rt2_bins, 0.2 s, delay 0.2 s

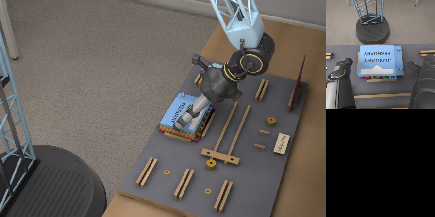R 654 25 90, -56 10 -82, 18 98 0, 152, tips 0 -91 176, 30 120 162, 0 88 178, -30 123 159. Camera 867 -978 1002, -21 71 -67, 96 28 -1

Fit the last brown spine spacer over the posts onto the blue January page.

0 136 120 133 119 120 104 21 128 133 128 128 129 127 128 122 128 128 128 128
